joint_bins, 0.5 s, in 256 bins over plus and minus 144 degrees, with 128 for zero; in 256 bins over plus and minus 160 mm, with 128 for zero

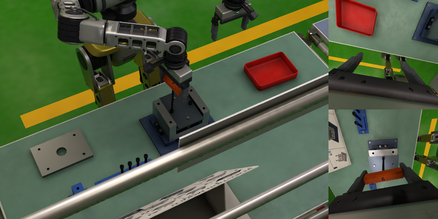R joints 121 21 -113 80 -60 86 138, 488 -95 1152, 0 0 -100, -100 -6 0, 89. L joints 125 56 -108 117 -68 91 -128, 370 221 1134, 0 0 -100, -11 -99 0, 110. Torso joints 475. Base. Camera 1295 -699 2374, -49 35 -80, 56 83 2

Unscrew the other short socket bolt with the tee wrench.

124 129 134 128 123 131 85 184 128 128 128 128 128 128 128 255 128 128 128 128
